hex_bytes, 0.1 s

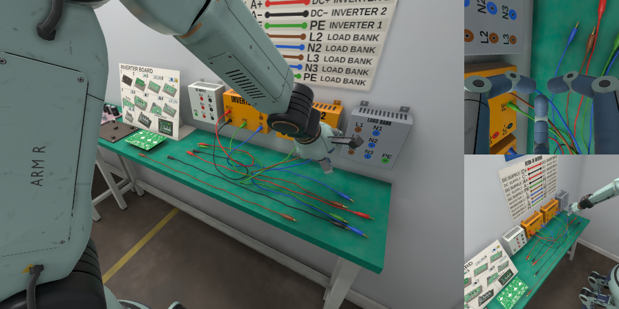R 229 361 476, 53 75 40, -69 65 -30, 16, tips 0 -16 132, 14 8 133, -14 8 133. Camera 519, -4 58 81, 100 6 0

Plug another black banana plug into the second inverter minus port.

8788507FD81887A8A8E25800800800800800800800800800
